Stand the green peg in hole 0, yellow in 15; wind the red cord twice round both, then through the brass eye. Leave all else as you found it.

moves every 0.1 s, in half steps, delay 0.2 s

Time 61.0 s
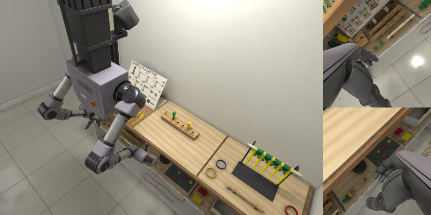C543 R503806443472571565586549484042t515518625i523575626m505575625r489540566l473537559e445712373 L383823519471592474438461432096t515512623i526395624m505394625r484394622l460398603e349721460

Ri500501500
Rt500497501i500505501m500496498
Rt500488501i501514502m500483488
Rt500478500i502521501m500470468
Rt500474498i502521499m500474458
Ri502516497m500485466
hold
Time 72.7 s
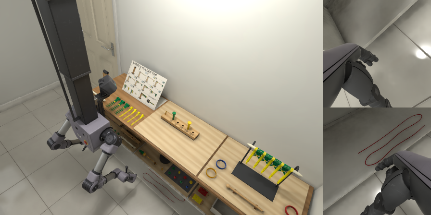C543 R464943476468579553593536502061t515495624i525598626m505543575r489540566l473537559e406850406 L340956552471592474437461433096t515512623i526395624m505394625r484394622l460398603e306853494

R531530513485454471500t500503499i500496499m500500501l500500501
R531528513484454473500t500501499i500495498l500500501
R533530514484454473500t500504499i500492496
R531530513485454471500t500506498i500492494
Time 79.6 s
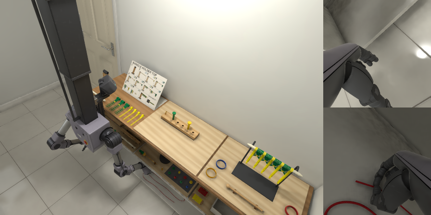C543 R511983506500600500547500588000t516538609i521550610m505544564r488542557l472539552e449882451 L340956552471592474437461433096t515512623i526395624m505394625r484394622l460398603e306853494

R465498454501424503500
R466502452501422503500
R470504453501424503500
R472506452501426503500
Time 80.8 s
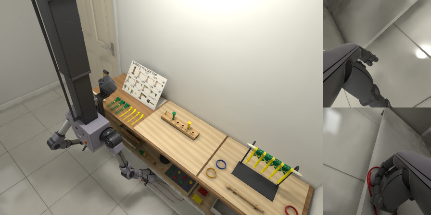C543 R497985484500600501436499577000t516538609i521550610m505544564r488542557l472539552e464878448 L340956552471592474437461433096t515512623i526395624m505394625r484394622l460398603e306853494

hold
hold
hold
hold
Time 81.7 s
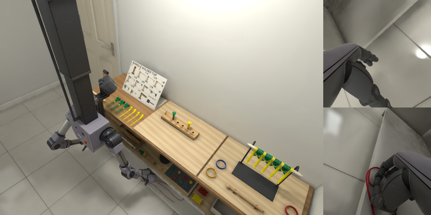C543 R497984484500600500436500577000t516538609i521550610m505544564r488542557l472539552e463878447 L340956552471592474437461433096t515512623i526395624m505394625r484394622l460398603e306853494

R478470514
R466474520
R454478522
R446488526
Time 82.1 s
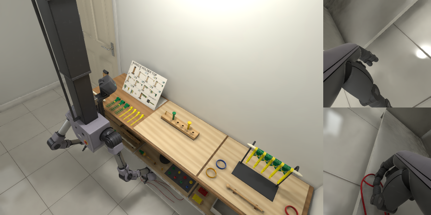C543 R493978486500600500436500577000t516538609i521550610m505544564r488542557l472539552e458878441 L340956552471592474437461433096t515512623i526395624m505394625r484394622l460398603e306853494

R444494527
R451500525
R456502523
R463502521
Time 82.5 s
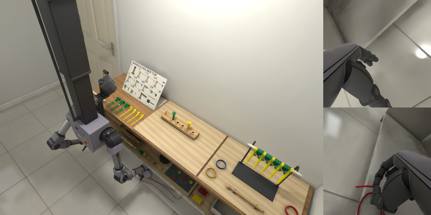C543 R482976491500600500436500577000t516538609i521550610m505544564r488542557l472539552e449879439 L340956552471592474437461433096t515512623i526395624m505394625r484394622l460398603e306853494

R469502517
R476502513
R487502508
R492500504
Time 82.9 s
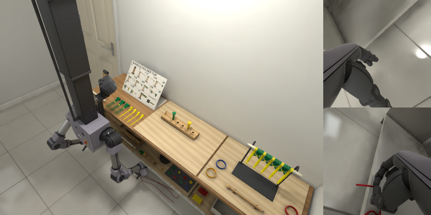C543 R476977495500600500436500577000t516538609i521550610m505544564r488542557l472539552e443880440 L340956552471592474437461433096t515512623i526395624m505394625r484394622l460398603e306853494

R497500501
hold
hold
R504504501
R508508503
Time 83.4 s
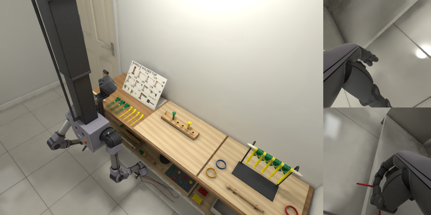C543 R475977496500600500436500577000t516538609i521550610m505544564r488542557l472539552e442880441 L340956552471592474437461433096t515512623i526395624m505394625r484394622l460398603e306853494

R513514507
R516518508
R518524510
R516524510
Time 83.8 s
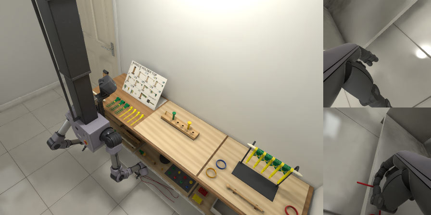C543 R476979496499600500436500577000t516538609i521550610m505544564r488542557l472539552e444881444 L340956552471592474437461433096t515512623i526395624m505394625r484394622l460398603e306853494

R511522506
R506516502
R502510501
R500506500
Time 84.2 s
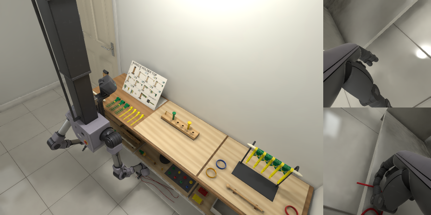C543 R479984498499600500436499577000t516538609i521550610m505544564r488542557l472539552e448882449 L340956553471592474437461432096t515512623i526395624m505394625r484394622l460398603e306853494

R499504502
hold
hold
hold
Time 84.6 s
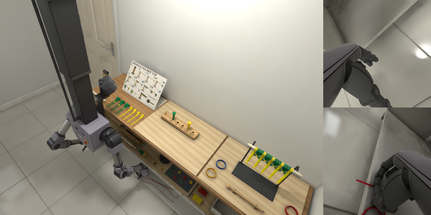C543 R479985498499600500436499577000t516538609i521550610m505544564r488542557l472539552e448882450 L340956552471592474437461433096t515512623i526395624m505394625r484394622l460398603e306853494

hold
Rt500501499i500500498m500500502r500499502l500500502
Rt499495499i501509499m500500506r500499505l500499505
Rt499490501i501514500m500499509r500500507
Rt499490501i501514501r500499506l500499505
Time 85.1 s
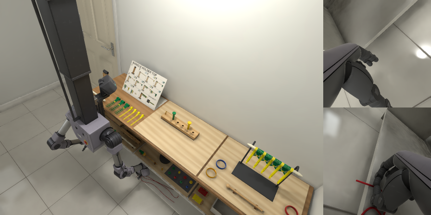C543 R479985498500600500436500577000t516538608i521551609m505544567r488541559l473539554e448882450 L340956552471592474437461433096t515512623i526395624m505394625r484394622l460398603e306853494

Rt500494500r500499505
Rm500500502
Rm500500501
R501500498
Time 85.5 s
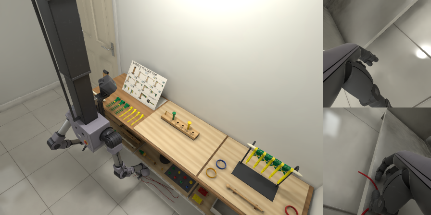C543 R479985498500600500436500577010t515529608i523565610m505543574r489540566l473538559e448882450 L340956552471592474437461433096t515512623i526395624m505394625r484394622l460398603e306853494

R499496497
R498492493
R497490484
R494490475
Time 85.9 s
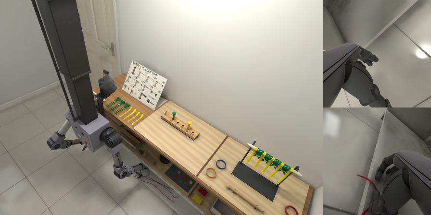C543 R479984498500600500436500577011t515528608i523565610m505543574r489540566l473538559e448882449 L340956552471592474437461433096t515512623i526395624m505394625r484394622l460398603e306853494

R495492473
R497496478
R500500489
hold
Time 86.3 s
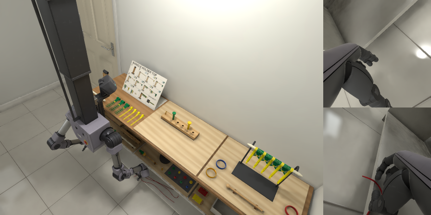C543 R478982493500600500436500577011t515528608i523565610m505543574r489540566l473538559e447881444 L340956552471592474437461433096t515512623i526395624m505394625r484394622l460398603e306853494

R499500502
hold
hold
R496502501500502500500
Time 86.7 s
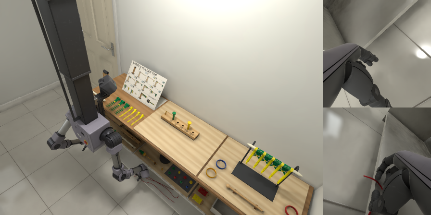C543 R478982493500600500436500577011t515528608i523565610m505543574r489540566l473538559e447880443 L340956553471592474437461433096t515512623i526395624m505394625r484394622l460398603e306853494

R490506503500506500500
R482512509500510500500
R475516512500514500500
R473518510500512500500
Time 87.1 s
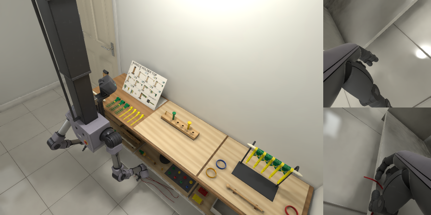C543 R477984493500600500439500579011t515528608i523565610m505543574r489540566l473538559e445881444 L340956552471592474437461433096t515512623i526395624m505394625r484394622l460398603e306853494

R481518506500510500500
R490514505
R499508504
R502504501
